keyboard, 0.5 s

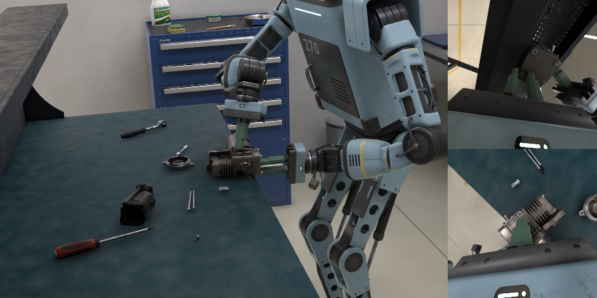R 12 607 1688, -21 90 -39, -90 -2 43, 0. L 75 686 1720, -100 0 -8, 1 -98 -22, 19. Base. Camera 697, -2 34 94, 100 5 0

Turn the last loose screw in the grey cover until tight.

L> i62 j6
